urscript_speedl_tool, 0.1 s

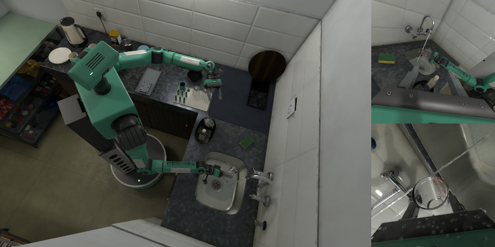R 347 1327 232, 95 25 -20, -15 89 42, 59. L 233 1049 679, 17 34 -92, -91 -30 -28, 68. Base. Camera 2223, 3 91 42, 100 -4 0

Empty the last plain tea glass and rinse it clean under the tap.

speedl(in_tool([0.014, 0.048, -0.001, -0.34, -0.01, -1.06]), a=5) # right
rq_move(142) # right
speedl(in_tool([0.000, 0.000, 0.000, 0.00, 0.00, 0.00]), a=5) # left
rq_move(97) # left
set_base([0.000, 0.000, 0.00])
